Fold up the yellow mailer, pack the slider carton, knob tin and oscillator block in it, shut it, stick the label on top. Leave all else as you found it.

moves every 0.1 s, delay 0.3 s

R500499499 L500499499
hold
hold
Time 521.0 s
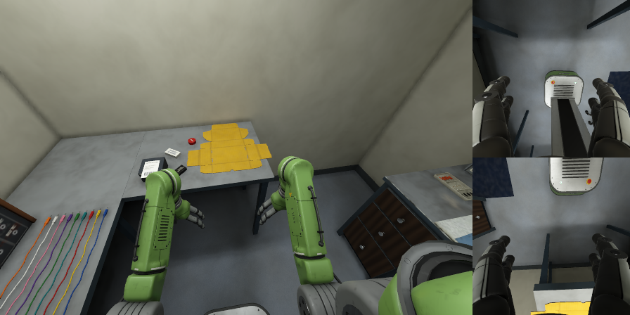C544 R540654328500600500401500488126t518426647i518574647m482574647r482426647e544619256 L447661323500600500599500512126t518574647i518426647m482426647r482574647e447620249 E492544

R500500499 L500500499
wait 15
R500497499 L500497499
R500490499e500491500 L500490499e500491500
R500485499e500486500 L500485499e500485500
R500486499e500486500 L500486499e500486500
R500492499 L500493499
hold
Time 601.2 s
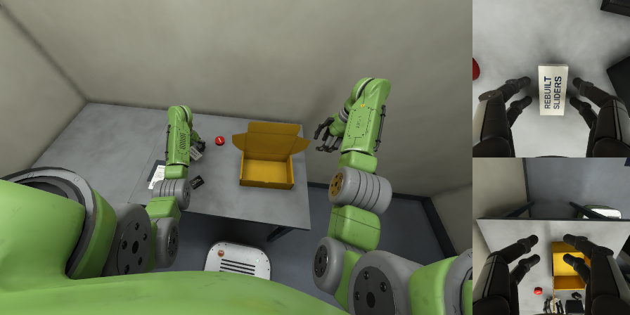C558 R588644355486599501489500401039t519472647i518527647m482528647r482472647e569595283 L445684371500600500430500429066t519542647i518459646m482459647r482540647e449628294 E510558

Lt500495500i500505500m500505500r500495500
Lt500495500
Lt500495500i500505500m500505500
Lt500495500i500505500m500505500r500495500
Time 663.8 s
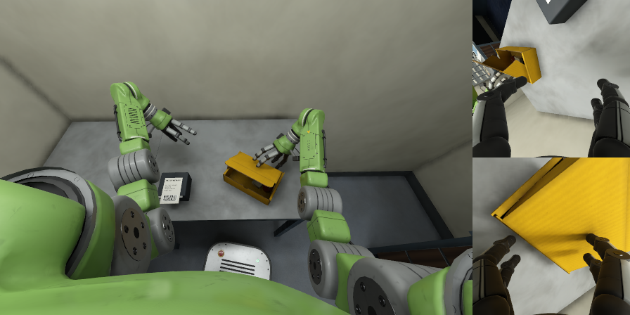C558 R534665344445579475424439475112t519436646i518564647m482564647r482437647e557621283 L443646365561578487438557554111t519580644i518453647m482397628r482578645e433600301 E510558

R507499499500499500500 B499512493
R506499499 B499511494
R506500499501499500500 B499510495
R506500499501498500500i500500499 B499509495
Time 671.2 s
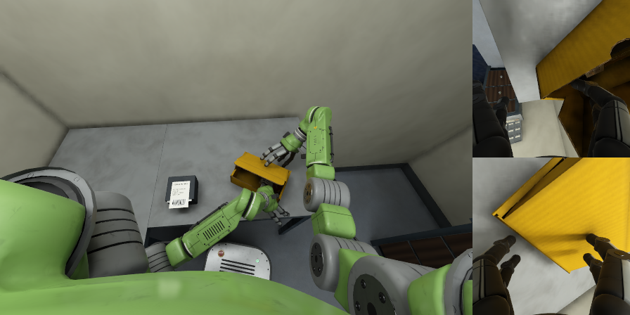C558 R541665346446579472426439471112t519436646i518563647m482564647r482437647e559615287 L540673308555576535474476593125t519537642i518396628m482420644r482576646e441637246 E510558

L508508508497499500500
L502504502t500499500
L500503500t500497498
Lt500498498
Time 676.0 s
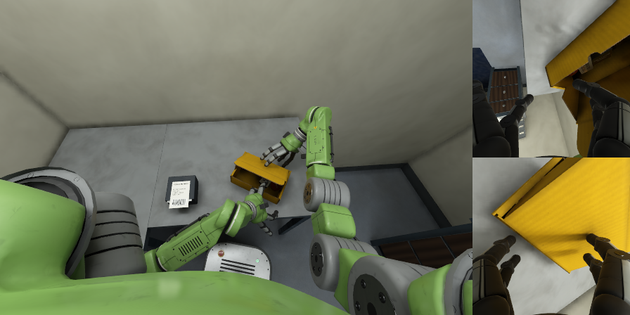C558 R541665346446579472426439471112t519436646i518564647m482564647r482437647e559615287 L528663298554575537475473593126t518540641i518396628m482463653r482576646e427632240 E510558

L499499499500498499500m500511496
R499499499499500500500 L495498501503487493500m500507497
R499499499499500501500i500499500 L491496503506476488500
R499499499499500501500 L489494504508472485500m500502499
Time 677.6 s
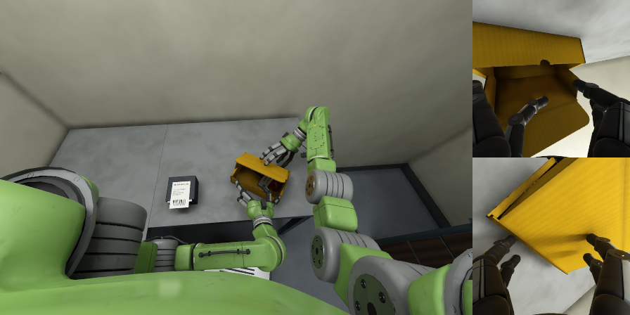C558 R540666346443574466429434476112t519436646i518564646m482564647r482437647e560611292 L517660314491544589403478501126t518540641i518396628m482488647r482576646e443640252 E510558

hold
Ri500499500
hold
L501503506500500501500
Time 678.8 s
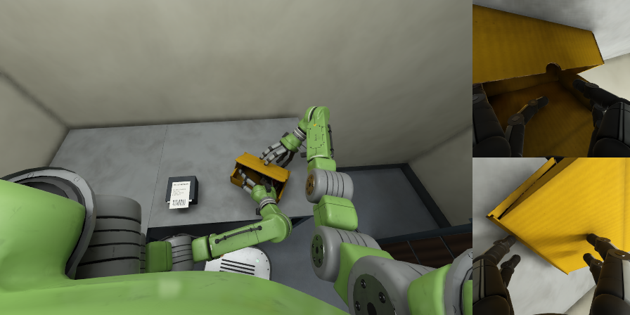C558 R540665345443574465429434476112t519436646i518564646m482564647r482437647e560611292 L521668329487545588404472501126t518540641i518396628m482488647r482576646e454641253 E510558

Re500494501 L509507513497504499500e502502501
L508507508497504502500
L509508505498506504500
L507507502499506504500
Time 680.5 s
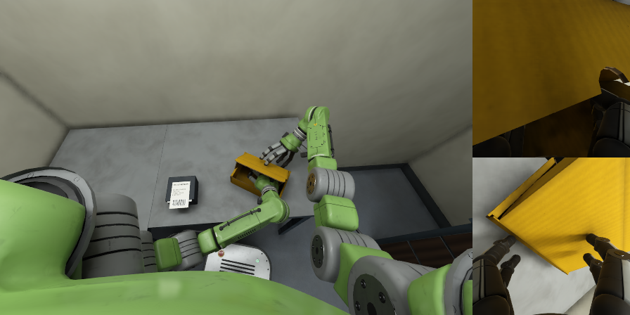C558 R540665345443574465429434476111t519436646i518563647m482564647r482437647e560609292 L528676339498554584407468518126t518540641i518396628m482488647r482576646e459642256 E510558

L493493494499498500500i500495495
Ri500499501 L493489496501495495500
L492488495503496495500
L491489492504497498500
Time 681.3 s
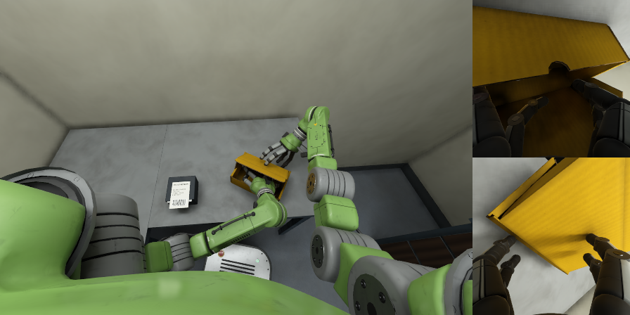C558 R540665345442574465429434476112t519436646i518563647m482564647r482437647e560609292 L523671333496557582406469517126t518540641i518396628m482488647r482576646e454641253 E510558

L490484477500497499500
L492485475500496498500
L493486474500497498500
L494488476
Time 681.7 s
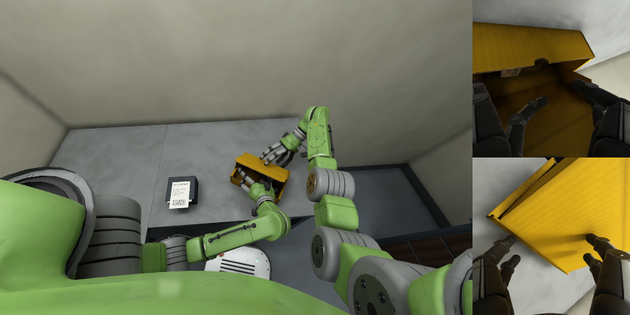C558 R540665345442574465429434476111t519436646i518563647m482564647r482437647e560609292 L518662324490555583407465511126t518540641i518397628m482488647r482576646e451640252 E510558

L496493485
hold
hold
Ri500500499
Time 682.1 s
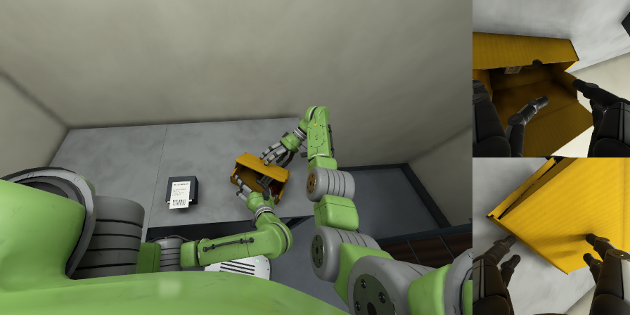C558 R540665346442574465429434476111t519436646i518563647m482564647r482437647e560609292 L515657314489555583406468509126t518540641i518397628m482488647r482576646e448639252 E510558

L499499496500501500500t500505505i500504503m500492500r500495501
L495496484500509505500t500502506i500511506r500489501
L491493473500518512500t500498505i500514508r500487500
L490491470500521515500t500497502r500489500
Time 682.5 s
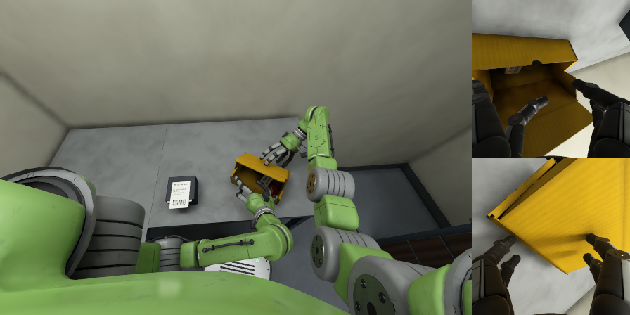C558 R540665345442574465429434476111t519436646i518563646m482564647r482437647e560609292 L515657313489555583406467509126t518540641i518397628m482488647r482576646e447639252 E510558

R499499499i500500501 L492490473500521515500t500500501i500506503r500489500
Ri500501501 L495489479500521515500t500503500i500508505m500499500r500489500
L499489486501520516500t500502500i500513508r500489500
R500500498502500499500 L502488491503520516500t500499500i500513508r500489500
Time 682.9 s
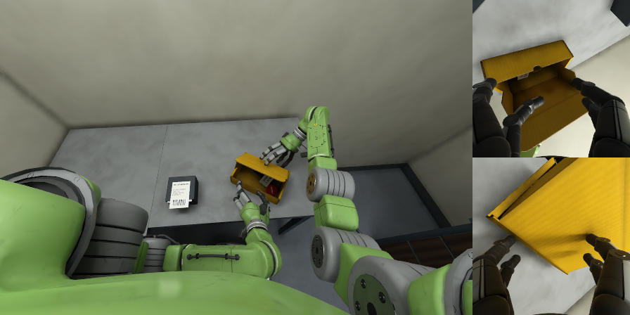C558 R540665345443574465429434476111t519436646i518563646m482564647r482437647e560609292 L512654304499554584416455528114t518540646i518410637m482481647r482563647e438637253 E510558

R499500498503500499500 L503487494504520516500t500497500i500512506r500489500
R499500497503500499500 L503487496504520516500t500497500i500511503r500489500
R498500497503500498500 L503487498504520516500t500497500i500511501r500488500
R498500497503500498500i500499500 L504486499504520515500t500494500i500512500r500488500
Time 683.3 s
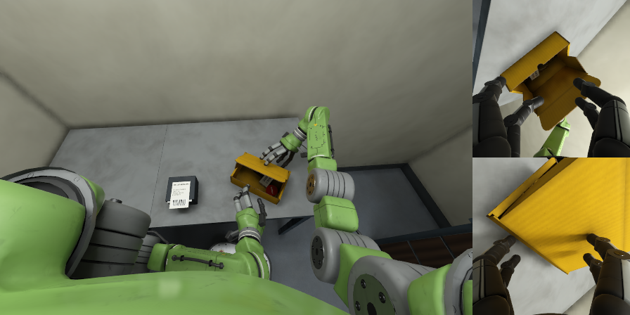C558 R540665345443575467428435475113t519436646i518565647m482564647r482437647e560610291 L512649297514554583446434552103t518542647i518423645m482480647r482549647e430633255 E510558

R499500497503500498500 L504486499504520515500t500489500i500511500r500488500e491499499
R499501497503500498500i500499500 L504487499504519515500t500488500i500511500r500488500e494502497
R499500498503500499500i500498500 L504488500504517514500t500488500i500511500r500488500e496503496
R499500498503500499500 L505489501504516512500i500511500r500494500e497501495
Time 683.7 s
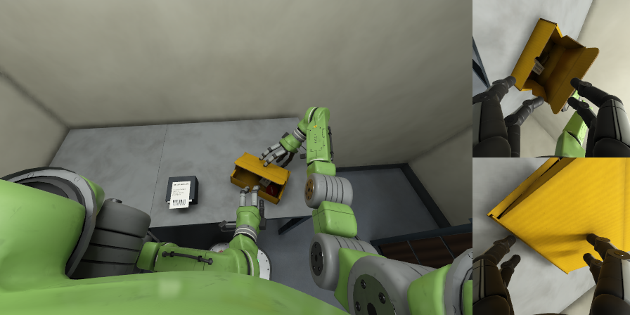C558 R540666345444577469427437473112t519436646i518564647m482564647r482437647e559612289 L514644297525554581476423559086t518538647i518435647m482480647r482537647e425631256 E510558

R499500498503500498500 L505491502504514511500t500495500i500511500r500494500e498499494
R499501497503500498500i500497501 L506493506503512510500t500496500i500511500r500496500e502498491
R499500497503500498500 L508495511502511508500i500511500e506500488
R499500497503500498500 L510499515502506504500i500512500
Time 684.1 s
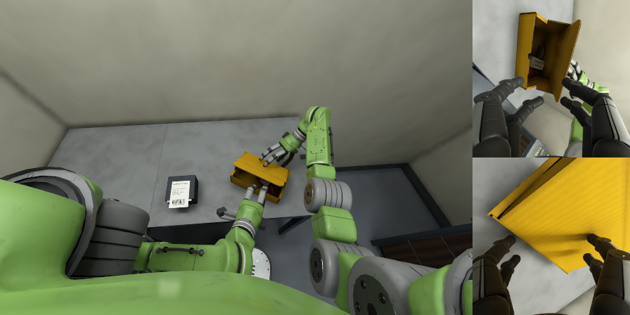C558 R540664345446580473426440470113t519436646i518565646m482564647r482437647e559613286 L517637297536556575512418555057t518523647i518450647m482480647r482524647e423630254 E510558

R499500498503500499500i500497501 L509502515501502501500i500512500
R500501498502500499500i500497501 L505502509i500512500
L502501502i500512500
Lt500499500i500505500m500501500r500499500
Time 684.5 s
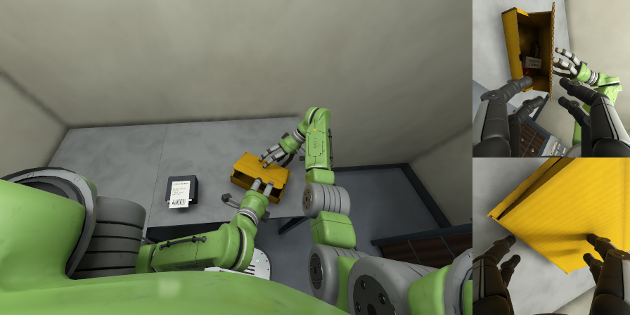C558 R540665344448582477424443468112t519436646i518564646m482564647r482437647e558615283 L521636303539557572527418550041t518520647i518463647m482480647r482520647e426630250 E510558

Ri500496501 Lt500496499i500504499m500506498r500493498
Lt500501500i500506500m500500499r500500499
Lt500501500m500499500r500501500
Ri500496501 Li500504500
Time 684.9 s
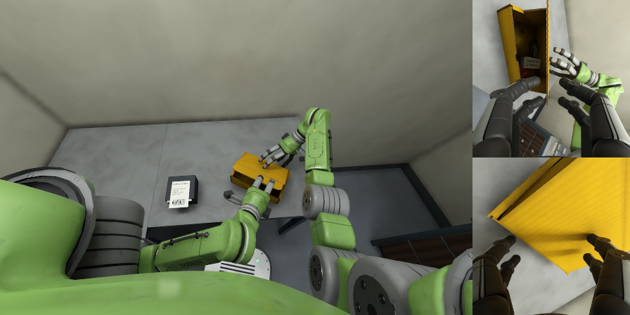C558 R540665344448583477424444468113t519436646i518565646m482564647r482437647e558616282 L522636304539557572527418550029t518519647i518474647m482480647r482520647e427631249 E510558

hold
R499500498i500495501 L500502499t500495500i500505500m500504500r500496500
L500507498i500505500r500495500
L500509499t500495500i500505500m500505500
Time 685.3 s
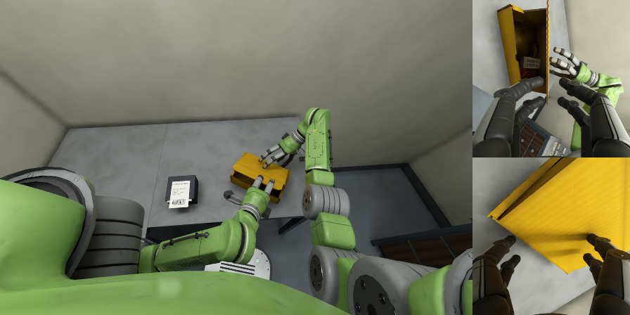C558 R540665344448583477424444468113t519436646i518564646m482564647r482437647e558616283 L522636304539557572527418550024t518520646i518480647m482481646r482519646e427631249 E510558

R499500498501499499500 L501507502t500495500i500505500m500505500r500495500
L502505504t500495500i500505500m500505500r500495500
L503504504t500495500i500505500m500505500r500495500
R500500499501500500500 L503504503t500495500i500505500m500505500r500495500
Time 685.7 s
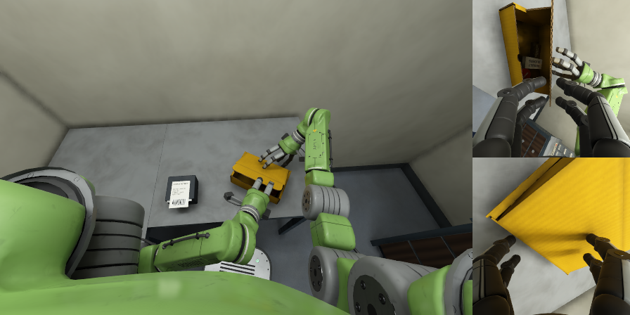C558 R539665344449583477424444468112t519436646i518563647m482564647r482437647e557616282 L522639304539557572527418550014t518514646i518484647m482485646r482515647e426632249 E510558

L502504502t500495500i500505500m500505500r500495500
L500505501t500495500i500505500m500505500r500495500
R500500499501500499500 L499506499502500499500t500499500i500502500m500501500r500499500
Ri500497501 L499510498504500498500t500495497i500509496m500508496r500492496
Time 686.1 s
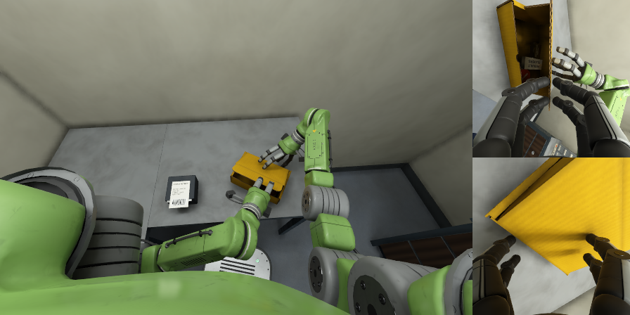C558 R539665344449583478424444467111t519436646i518563647m482564647r482437647e557616282 L523642307539557572527418550002t518508647i518490647m482490647r482509647e428632248 E510558

L498515497506500497500t500494496
L498518496508499496500i500509495m500508496r500491495
Ri500501500 L498520496510499495500i500508496r500492496
Rt500502501i500503500 L500522498510500495500
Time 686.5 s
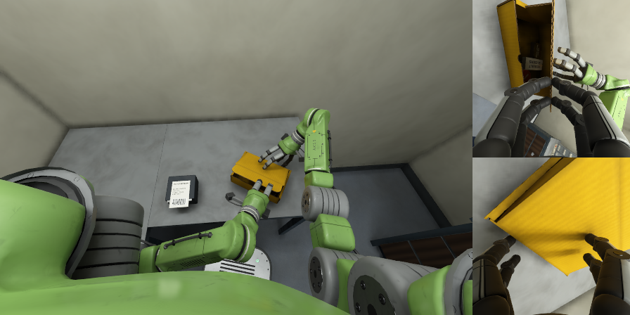C558 R539665344449583478423445467110t519436646i518561647m482564647r482437647e557616282 L523645306541553574525415547000t518507646i518493646m482493646r482507646e425633249 E510558

Rt500504501i500503499 L501522500510501495500
L503521503510500494500
Rt501508502 L504521507510500494500t500492497i500509496m500509497r500490496
Rt502512503 L506520509510500495500t500491496i500511495m500511496r500489495
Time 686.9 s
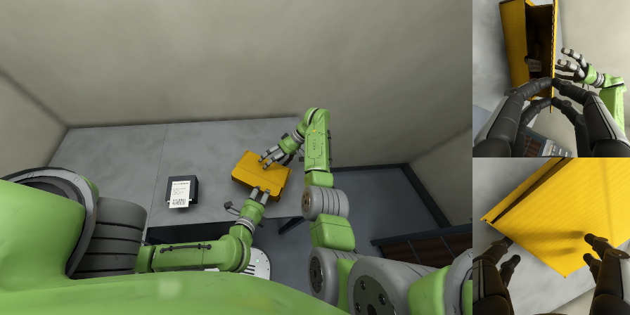C558 R540665344450584479423446466115t518431646i518562648m482564647r482437647e557616282 L522653305543539581519408534000t518507646i518493646m482493645r482507645e419634251 E510558

Rt503516504 L508519511510500495500
Rt503521505 L509516513507500496500t500490495i500514493m500514494r500486494
Rt503525506 L510512514503500498500t500489495i500516492m500516493r500485493
Rt503525505 L507508511498500502500t500495498i500509496m500512495r500488495
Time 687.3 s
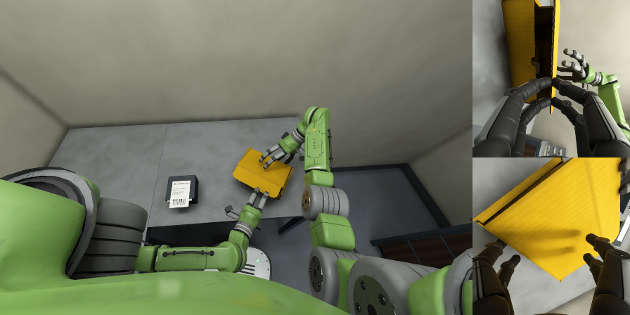C558 R540665345451585479423447464125t516423642i518563647m482564647r482437647e557616283 L523660307546523586511403520000t518507646i518493646m482493645r482506645e418636253 E510558

Rt501514504i500489503m500494501r500506501 L504504506492500505500t500499500i500505498m500505498r500494498
Rt500509502i500485503m500491501r500510501 L502501503487499507500i500506497
R498499496501501500500t499504501 L502498503484499508500t500497499i500508497m500507497r500494498
Rm500495501r500505501 L503496504483500509500t500495498i500510496m500510496r500492497
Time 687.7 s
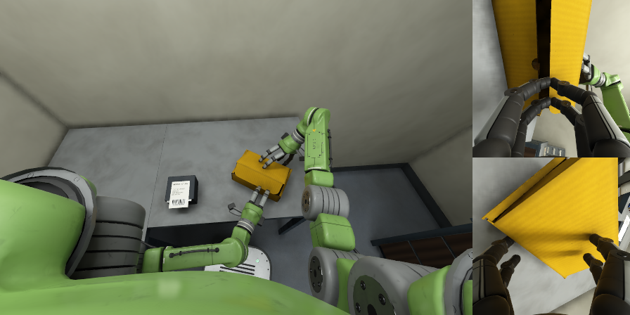C558 R540665344450584478424446465118t518434646i518568645m482564647r482437647e557616282 L525665311547520586510402517000t518503644i518494645m482494645r482505645e420638249 E510558

R499501498501501499500 L504494505483500509500t500494498i500512495m500512495r500491496
R499501498t500508501i500490501m500496500r500503500 L504494504486500507500t500494497m500512494r500490495
Ri500491501m500497500 L502497502493501504500t500495498m500511495r500491496
Rt501506500i500494500m500500499r500500499 Lt500494497i500514494m500512494r500489495
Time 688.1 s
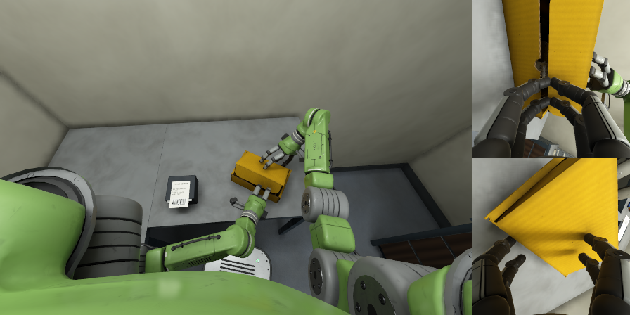C558 R540665344450584479424446465108t518436647i518560647m482555648r482446648e557616281 L526666313542547578522412541000t518504645i518493646m482493646r482505645e424637247 E510558

Rt501504500i500498500m500503499r500497499 Lt500493497i500515493m500514493r500488494
Rt501503500i500499500m500505499r500495499 Li500516493m500515493r500487494
R499501498502501499500i500501500m500505499r500495499 L501499500t500492496i500518492m500516492r500486493
R499501499505501498500t500502501 L501501502500501499500t500491495i500519490m500517491r500484492
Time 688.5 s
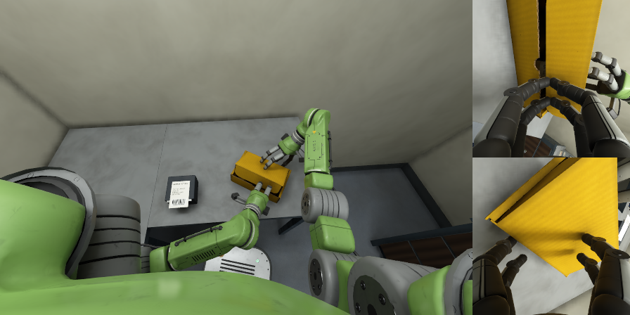C558 R539665344450584480423446465103t518437647i518557647m482553648r482448648e557617281 L526665314539556573527417549000t518503645i518492646m482493646r482505645e428636246 E510558

R499502499506501496500i500501500m500503500r500497500 L501502504t500490495i500520490m500518491
R498502498506501496500t500501500 L501502504t500489495i500521489m500520490r500482491
R498503497507501496500 L501501503t500489494i500522488m500521489r500481490
R497504496508501495500t500503500i500498501m500498500r500502500 L501501501t500488494i500524487m500522488r500480489
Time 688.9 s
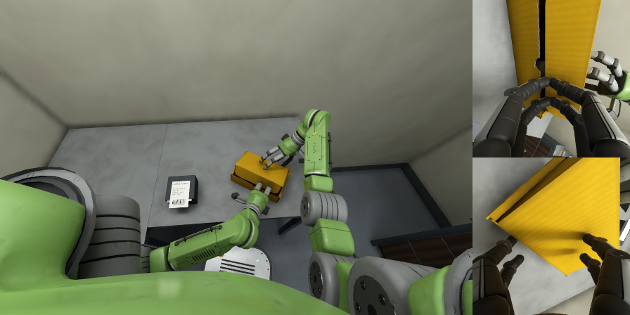C558 R539665344452586484422449463104t518438647i518558647m482558647r482443647e556618279 L527666314540556572527417549000t518503644i518492646m482494646r482504645e428636245 E510558

R497504495508500495500e494509481 L500500499t500487493i500525486m500524487r500479488
R497504495509500495500e494508480 L498499495t500486492i500526485m500525486r500478487
R497505495510500494500i500498500 L496499491t500485492i500527485m500526485
R496506494511500494500 L494499488t500485491i500528483m500527484r500476485
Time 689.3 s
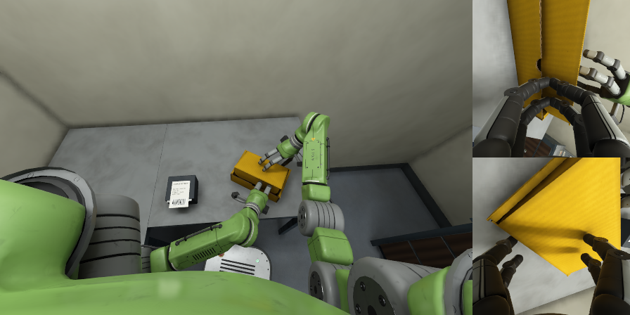C558 R539666344457590493419458459104t518439647i518558646m482559647r482442647e555622274 L527667315540556572527417549000t518502645i518492646m482493646r482503645e429637245 E510558

R497505494511500494500 L491499483t500483490i500529482m500528483r500475484
R497505495511500494500 L487498477i500530481m500529482r500474483
R497506495511500494500 L487498476t500482489i500531481m500530481r500473483
R497506495511500494500 L489498479t500481488i500532479m500531480r500472481
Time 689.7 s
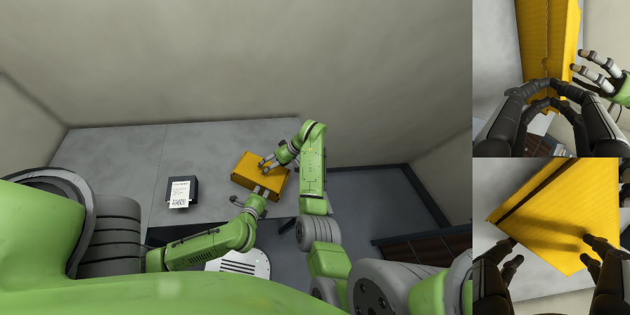C558 R538669343464593506416471454102t518440647i518558646m482558647r482444647e552627265 L525667311540556573527417549000t518503645i518493646m482494646r482503645e426636245 E510558

R498505496510501495500 L492499485t500480488i500533479m500532479r500471481
R498504496508501496500 Lt500483489i500530481m500529481r500474483
R499505496506500497500 L500500498t500489494i500521489m500520489r500483490
R499507497504500497500 Lt500497497i500511495m500510495r500493496
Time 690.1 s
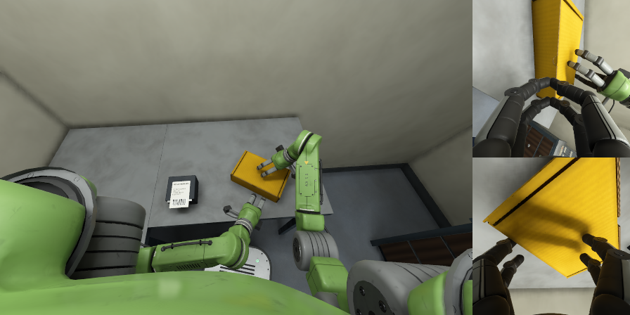C558 R538670342473594521414486450102t518440647i518557646m482558647r482444647e550632256 L520667302541556572527417549000t518503645i518493646m482494646r482503645e418633250 E510558

R499508497503500497500 Lt500503500i500502499m500501499r500501500
Li500501499r500501500
R502501498498500499500 Lm500501499
R508486499493500501500
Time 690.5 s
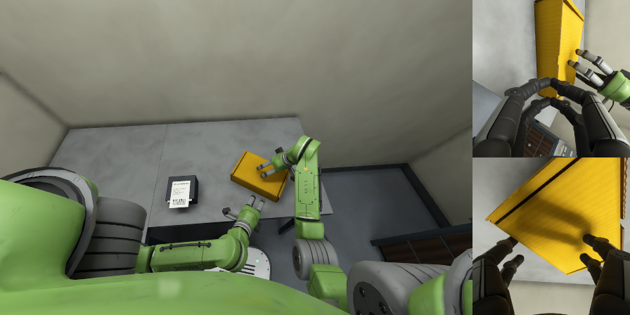C558 R538670342475593528414492450102t518440647i518558645m482558647r482444647e549633251 L519667301540556573527417549000t518505645i518493646m482494646r482505645e417633251 E510558

R514466501492500503500 Lt500495497i500509496m500508496r500492496
R519452502494500503500t500496500i500506501m500506500r500493500 Lt500501501i500501501m500500501r500501501
R516459500496500502500
R507479499i500506500
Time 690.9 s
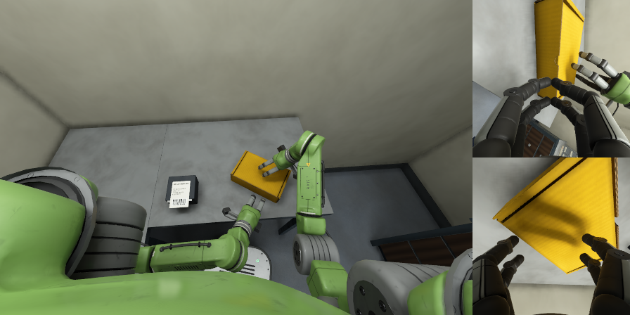C558 R540665341473594522414487451100t518441647i518557646m482558647r482444647e550632253 L519667301540556573527417549000t518507645i518493646m482493646r482507645e417633251 E510558

Lt500499500m500501500r500500501
R500499499 Lt500495496i500511494m500510494r500491495
Lt500484490i500526484m500525484r500475485
Lt501475483i500537471m500536472r500464472 B496501500
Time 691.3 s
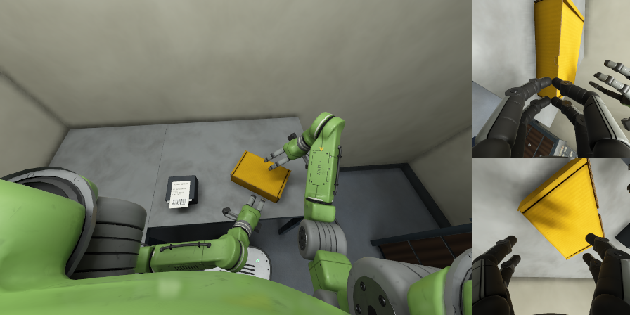C558 R545653341470594517414482452110t518437647i518563647m482563647r482437647e552624261 L519667301540556573527417549000t518508646i518493647m482492647r482508646e417633251 E510558

Lt501481488i500529479m500529480r500471480 B484506500
Lt500488493i500520488m500519489r500481488 B469511500
Lt500496497i500510495m500510495r500491495 B458514500
Lt500503501i500499500m500499500r500501500 B456515500
Lt500503500m500498500r500502500 B461514500
